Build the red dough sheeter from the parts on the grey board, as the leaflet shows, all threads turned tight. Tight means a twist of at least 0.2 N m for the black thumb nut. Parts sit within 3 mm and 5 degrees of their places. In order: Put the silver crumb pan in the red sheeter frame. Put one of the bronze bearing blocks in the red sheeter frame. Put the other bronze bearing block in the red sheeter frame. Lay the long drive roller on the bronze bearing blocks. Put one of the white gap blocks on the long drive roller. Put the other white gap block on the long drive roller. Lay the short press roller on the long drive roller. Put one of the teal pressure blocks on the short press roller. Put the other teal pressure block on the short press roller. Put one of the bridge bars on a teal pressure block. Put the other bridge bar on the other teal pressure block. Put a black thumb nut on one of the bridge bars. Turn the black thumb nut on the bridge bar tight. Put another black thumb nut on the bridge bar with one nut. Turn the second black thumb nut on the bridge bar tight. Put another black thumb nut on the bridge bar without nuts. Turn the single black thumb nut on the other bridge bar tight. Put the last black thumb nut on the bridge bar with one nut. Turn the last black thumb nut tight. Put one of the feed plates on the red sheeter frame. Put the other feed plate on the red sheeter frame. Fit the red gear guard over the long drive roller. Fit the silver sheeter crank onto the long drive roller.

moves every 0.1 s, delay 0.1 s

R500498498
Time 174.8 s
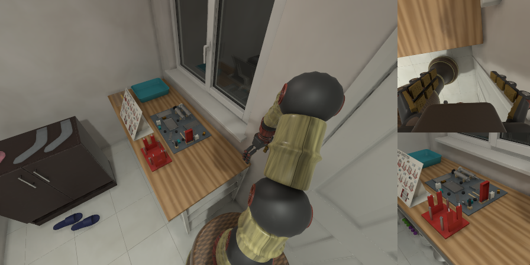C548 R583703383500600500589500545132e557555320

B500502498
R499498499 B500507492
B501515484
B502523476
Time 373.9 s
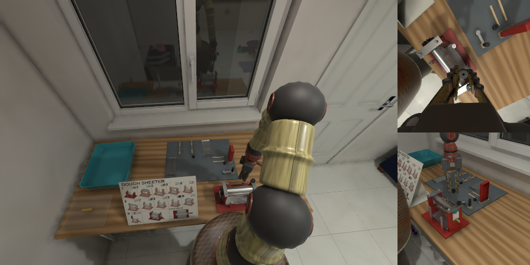C548 R568724363499600501538500593022e554560320

R523494474499460499500
R524493475499461499500
R523494476499463499500
R520496479500467499500
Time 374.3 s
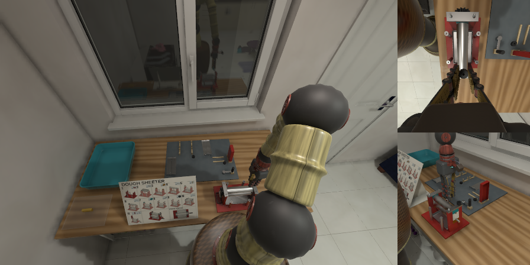C548 R577722352499600500480499598022e558558313

R514502483500475499500
R508511489500485499500
R504516495500492499500
R501514498
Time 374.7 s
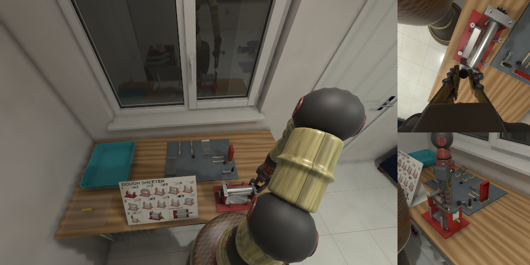C548 R584724346499600500444499583022e563560313

R500507499
hold
hold
hold
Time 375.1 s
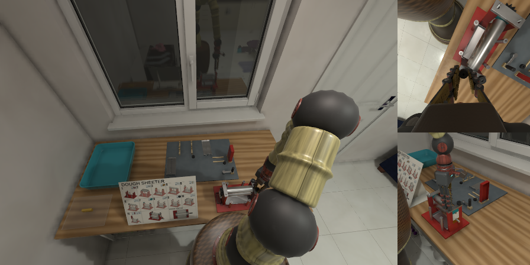C548 R584728345500600500443500582022e564561313

hold
R500499499
hold
hold
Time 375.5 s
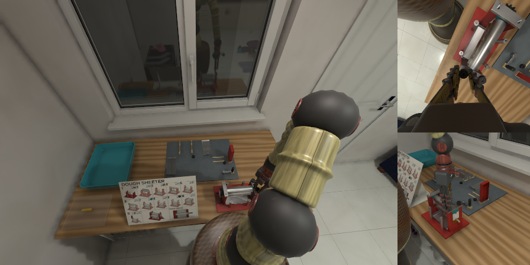C548 R584728345500600500443500582022e564561314

hold
R499500498499500500500
R499503499
R500504500499500501500
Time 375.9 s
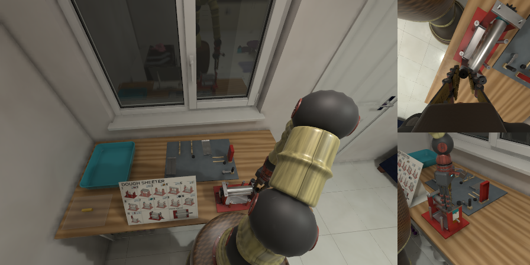C548 R584728345500600499443500582022e564561314

R500504500
R500504499
R499504497
R499497498
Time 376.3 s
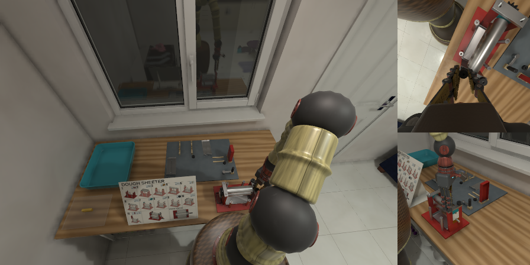C548 R584730345499600499443500582022e566563316

hold
R500495499
hold
hold
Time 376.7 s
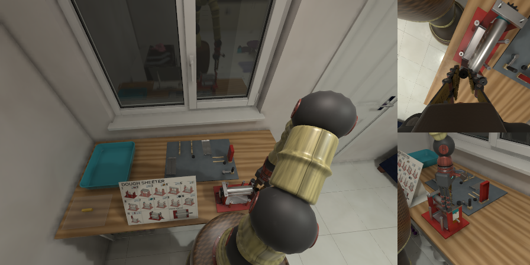C548 R584729345499600499443500582022e566563316

hold
R500499498
R500500498
R500500499
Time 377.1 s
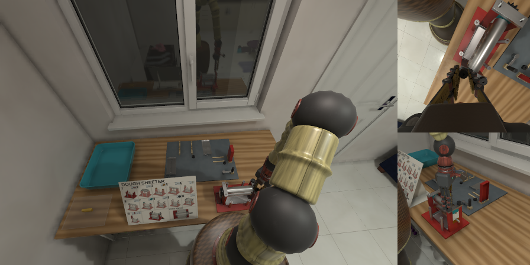C548 R584730345499600499443500582022e566563316

R499499500
R498498500
R498498499
hold
